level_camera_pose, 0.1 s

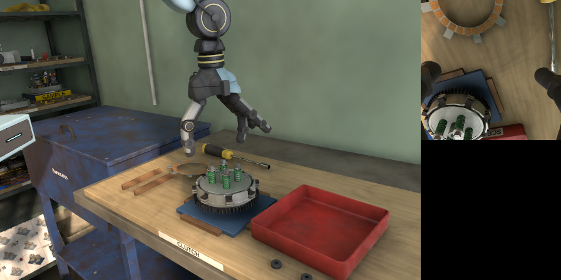R -2 256 739, 1 100 0, 89 -1 46, 115, tips 0 -73 176, 30 123 159, 0 65 178, -30 125 157. Camera 371, -2 32 95, 100 7 0
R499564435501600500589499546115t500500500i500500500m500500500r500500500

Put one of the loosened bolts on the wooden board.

R501561421500600499594500534098t500508500i500502498m500489500
